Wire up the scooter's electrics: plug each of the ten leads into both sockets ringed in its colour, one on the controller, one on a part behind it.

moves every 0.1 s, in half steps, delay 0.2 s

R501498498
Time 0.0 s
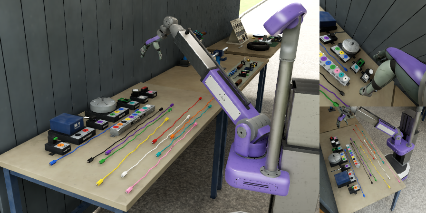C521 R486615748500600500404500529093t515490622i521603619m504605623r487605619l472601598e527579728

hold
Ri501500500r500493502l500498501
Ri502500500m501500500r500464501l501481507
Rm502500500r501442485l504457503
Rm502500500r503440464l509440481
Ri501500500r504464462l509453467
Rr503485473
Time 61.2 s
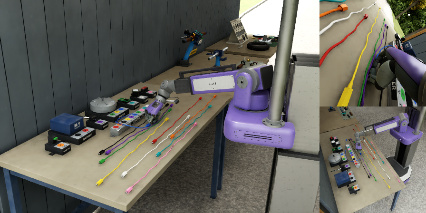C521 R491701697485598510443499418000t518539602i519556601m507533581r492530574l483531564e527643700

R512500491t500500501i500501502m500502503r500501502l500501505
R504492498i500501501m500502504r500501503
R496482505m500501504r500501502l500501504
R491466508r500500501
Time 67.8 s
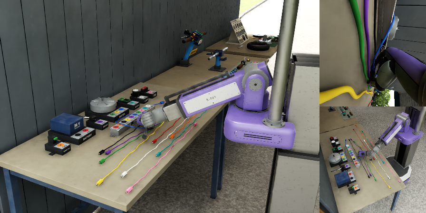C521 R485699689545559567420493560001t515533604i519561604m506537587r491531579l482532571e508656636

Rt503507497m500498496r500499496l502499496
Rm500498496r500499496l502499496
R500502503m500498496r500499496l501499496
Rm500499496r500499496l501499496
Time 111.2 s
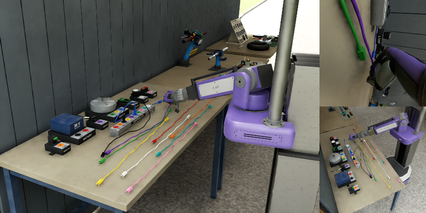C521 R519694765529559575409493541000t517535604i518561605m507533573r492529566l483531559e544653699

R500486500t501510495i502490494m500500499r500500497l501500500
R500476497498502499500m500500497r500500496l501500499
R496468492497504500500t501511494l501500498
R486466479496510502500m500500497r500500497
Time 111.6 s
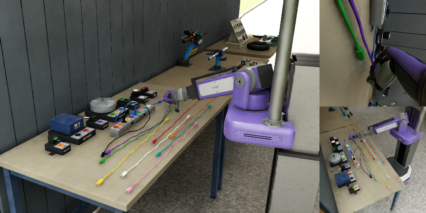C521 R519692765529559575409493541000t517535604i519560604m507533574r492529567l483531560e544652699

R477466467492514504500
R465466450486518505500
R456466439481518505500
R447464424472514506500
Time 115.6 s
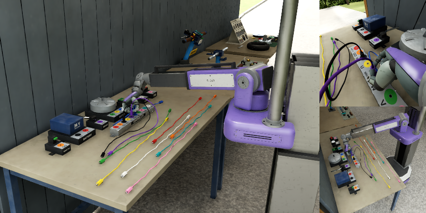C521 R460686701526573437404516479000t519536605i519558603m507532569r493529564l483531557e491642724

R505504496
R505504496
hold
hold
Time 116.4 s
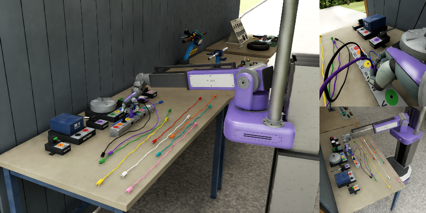C521 R460687700526573437404516479000t519536605i519558603m507532569r493529564l483531557e491642723

R504520498
R505524496
R505524496
hold
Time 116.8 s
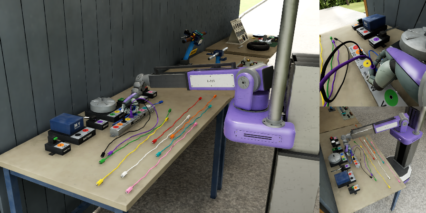C521 R460688700526573437404516479000t521536605i519558602m507532569r492529564l483531557e491643723

hold
R507514498
hold
hold
hold
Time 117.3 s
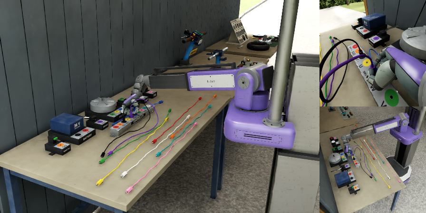C521 R460689700526574437403516479000t522536605i519558602m508532569r492529564l483531557e491645723

R505516496
R506518495
R506520495
R506522495
R506524495
R508526496
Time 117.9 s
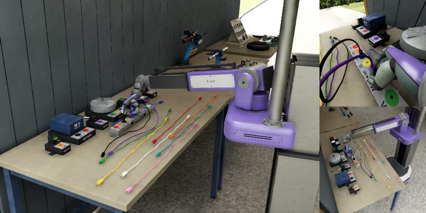C521 R460689700525574437403515479000t522536605i519558601m508532569r492529564l483531557e491645723

R508528496
hold
R507528498
hold
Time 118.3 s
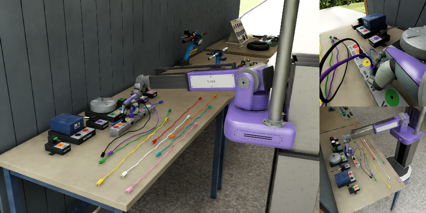C521 R460690700525574438403515479000t522536604i520558600m508532569r492529564l483531557e491645723

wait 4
R507516498498502499500
R504506498
R503496500498500499500
R503488500
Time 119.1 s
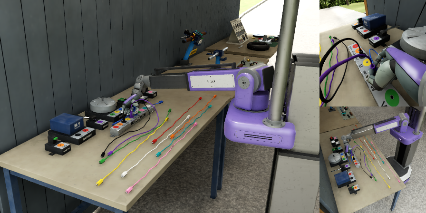C521 R460690700525574438403515479000t522536605i520558601m507532569r492529564l483531557e491645723

hold
R501492498
hold
hold
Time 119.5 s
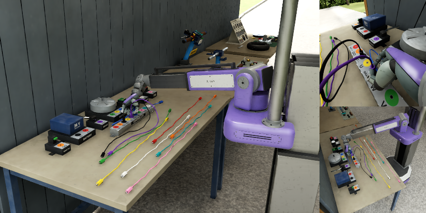C521 R460689700525574438403515479000t520537606i519559603m507533570r492529564l483531557e492644723

Rt503528474i507476478
Rt503528475i506476479l500500501
R502502501t502523482i505481485m500500503r500500502l500500502
R502508501t499507493i501495497m500501506r500499506l500501508
Rt498493499i499508502m499501512r499501510l500501512
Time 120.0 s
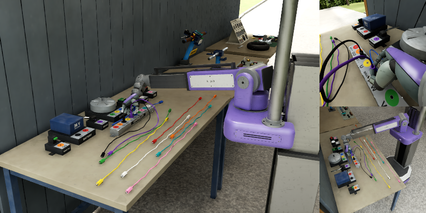C521 R460689700525574437403515479000t519537606i519558603m507533570r492529564l483531557e492644723

Rt497490500i498511503m499503514r499501507l500501507
R502500504t497489501i498512503m499503513r500501504
R502492507t499494500i498509502m499504512r500501503l500501502
R501470516t501499499i500502500m499504512
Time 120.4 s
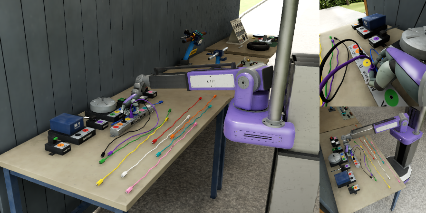C521 R460689700525574438403515479006t517529605i518566605m507534578r491530574l482531566e491644723

R497446523502500501500i500498500m499504511r500501503l500501504
R497418530522498507500
R496398532546496513500m500501503r500501501
R496400528563492513500m500499499
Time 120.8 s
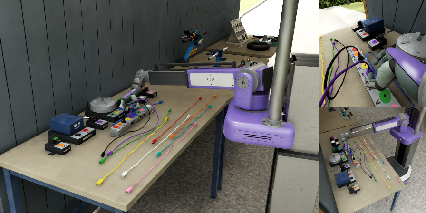C521 R459681704525575439403515479014t518526604i517570606m506538591r492531578l482532569e491639726

R497418520569490512500m500498498
R499446514557490508500m500498497
R500472510536494505500
R500490507519496502500m500499498
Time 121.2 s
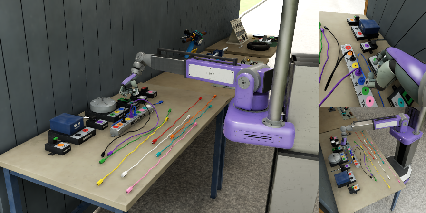C521 R458663711519596478403514480012t518526604i517569606m506537591r492531579l482532570e493613716

Rm500500498
R500500503
Rm500500498
hold
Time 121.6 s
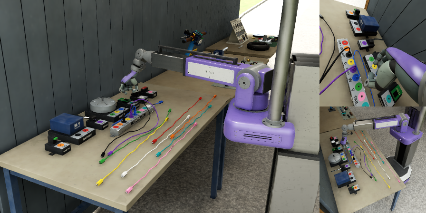C521 R457661713518598490403516479012t518526604i517569606m506536588r492532579l482532570e494608711

hold
B500498500
B499493500
B497485500
B495476500
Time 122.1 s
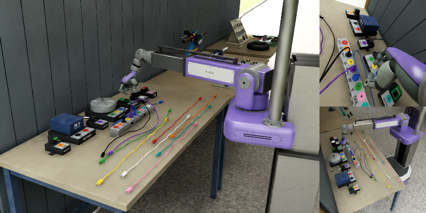C521 R457662714518598490403516479012t518526604i517569606m506536587r492532579l482532570e494608711

B494467500
B493459500
B492452499
B490447499
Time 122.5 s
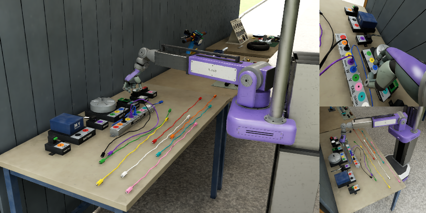C521 R463662724518598490403516479012t518526604i517569606m506536587r492532579l482532570e498608720

B489441500
B489437500
B488433499
B488432499
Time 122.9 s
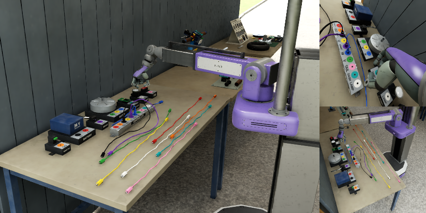C521 R474662745518598490403516479012t518526604i517569606m506536587r492532579l482532570e508608740

B487430500
B487429500
B488431500
B489434499
